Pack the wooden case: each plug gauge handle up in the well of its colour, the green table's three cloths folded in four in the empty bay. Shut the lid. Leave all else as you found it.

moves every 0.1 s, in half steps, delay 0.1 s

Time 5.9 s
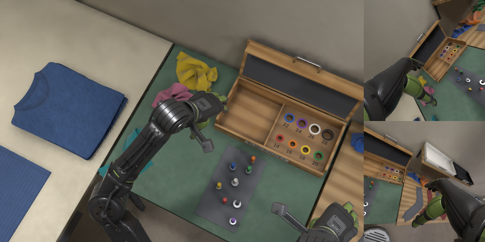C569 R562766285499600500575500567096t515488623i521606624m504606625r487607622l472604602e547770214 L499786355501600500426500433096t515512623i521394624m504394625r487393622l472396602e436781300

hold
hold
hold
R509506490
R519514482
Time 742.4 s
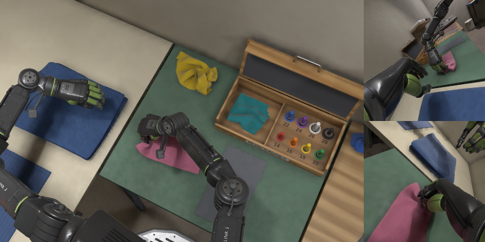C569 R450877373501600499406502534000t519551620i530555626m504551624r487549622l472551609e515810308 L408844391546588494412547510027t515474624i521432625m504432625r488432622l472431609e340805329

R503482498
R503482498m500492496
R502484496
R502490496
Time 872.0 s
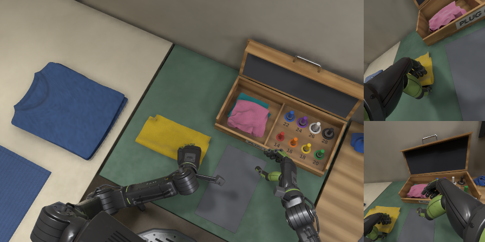C569 R542842342436561547554492584041t515519624i521575625m504575625r488576622l473578609e577801226 L490876351500600506488506401038t515480624i521427625m504427625r488426622l473424609e415857312

hold
Lt501498500i500501500m500501500r500502500l500501500
Lt500494500i500504500m500505500r500506500l500504500
L498498497
Lt500494500i500504500m500505500r500506500l500504500
Lt500495500i500504500m500505500r500506500l500505500
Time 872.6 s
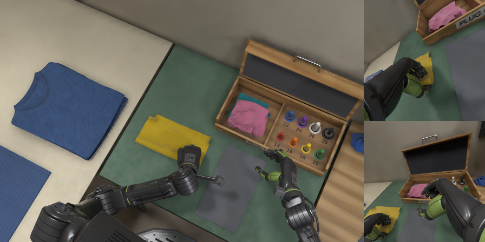C569 R542842342436561547554492584041t515519624i521575625m504575625r488576622l473578609e577801226 L490876351500600506488506401030t515475624i521430625m504431625r488431622l472428609e415857312

Lt500496500i500504500r500506500l500505500
Lt500495500i500504500m500505500r500506500l500505500
Lt500495500i500504500m500505500r500506500l500505500
Li500504500m500505500r500506500l500505500
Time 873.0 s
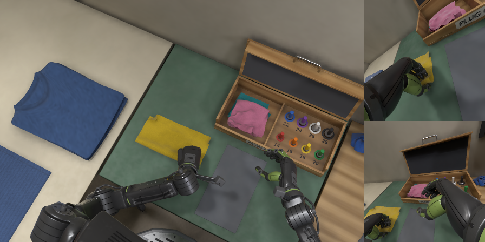C569 R542842342436561547554492584041t515519624i521575625m504575625r488576622l473578609e577801226 L490876351500600506488506401019t515470625i521435625m504436625r488438622l472433609e415857312

Lt500495500i500505500m500505500r500506500l500505500
Lt500495500i500505500m500505500r500506500l500506500
Lt500495500i500505500m500505500r500506499l500506500
Lt500495500i500505500m500505500r500506499l500506500
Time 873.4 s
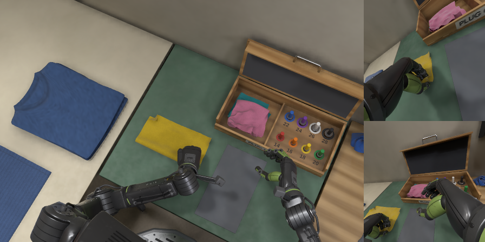C569 R542842342436561547554492584041t515519624i521575625m504575625r488576622l473578609e577801226 L490876351500600506488506401008t515464625i521441625m504443625r488446622l472440609e415857312

Lt500495500i500505500m500505500r500506500l500506500
Lt500495500i500505500m500505500l500506500
Lt500493500i500506500m500505500l501506500
Lt500492499i500507499m500506500
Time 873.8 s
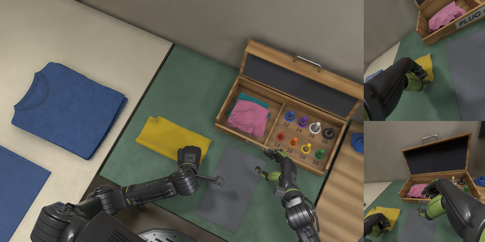C569 R542842342436561547554492584041t515519624i521575625m504575625r488576622l473578609e577801226 L490876351500600506488506401000t515462625i521445626m504448626r488452622l472448610e415857312

L497500499t500496499i500508498
L497500499499500498500t501486495i500509497m500505497
Lt503471489i499516494m501508495
Lt505458480i498521490m501511493
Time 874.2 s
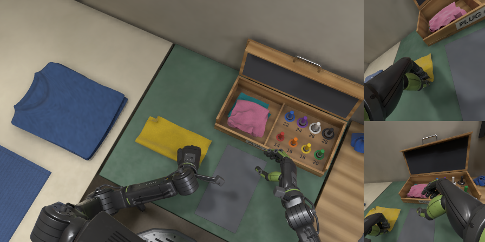C569 R542842342436561547554492584041t515519624i521575625m504575625r488576622l473578609e577801226 L490876351501600505489505401000t515462626i522448626m503450626r488453622l473451610e415857312

Lt505457478i497523489
Li496523489m502512493
Lt505459479
L498500497
hold
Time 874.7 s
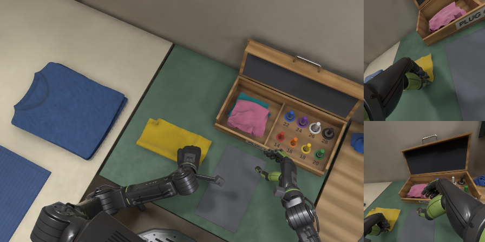C569 R542842342436561547554492584041t515519624i521575625m504575625r488576622l473578609e577801226 L490876351501600505488505401000t515459626i521446627m502451625r488453622l473451610e415857312

hold
Lm503511494
L498502497
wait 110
L496496498
L496490501501500497500
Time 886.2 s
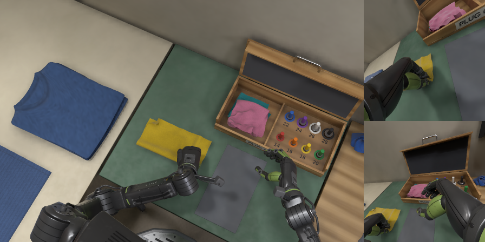C569 R542842342436561547554492584041t515519624i521575625m504575625r488576622l473578609e577801226 L490876350501600505489506401000t515459626i521446627m502451626r488453622l473451610e415858312

L493482505501502494500
L493476507503502493500
L492470510502502492500
L491466511502504489500
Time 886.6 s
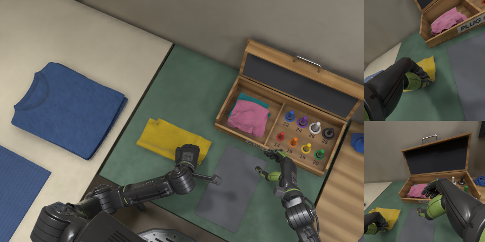C569 R542842342436561547554492584041t515519624i521575625m504575625r488576622l473578609e577801226 L489872351505600506488507401000t515459626i521446627m502451625r488453622l473451610e414858312

L489466512504504488500
L487468513503504486500
L487468513503506486500
L486468512503506486500
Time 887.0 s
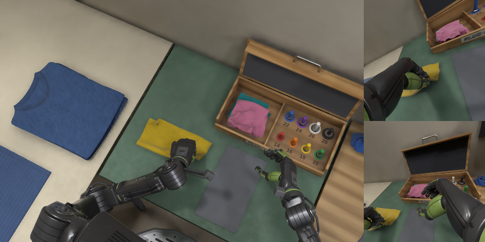C569 R542842342436561547554492584041t515519624i521575625m504575625r488576622l473578609e577801226 L488865354515599508485510402000t515459626i521446627m502451625r488453622l473451610e410857314

L489468512503504486500e477496513
L487468513503504486500e473492524
L487466513503506486500e474492523
L487468513501506487500e479494512
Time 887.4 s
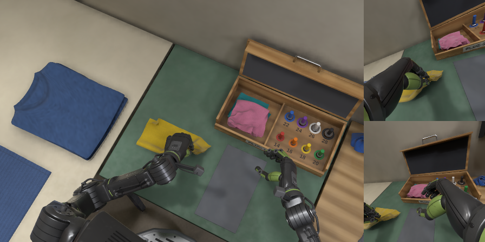C569 R542842342436561547554492584041t515519624i521575625m504575625r488576622l473578609e577801226 L486858357525596509482513403000t515459626i521446627m502451625r488453622l473451610e405857317

L486468512500504486500e481496508
L486468512500504486500
L485468513501504487500
L485468513501506487500
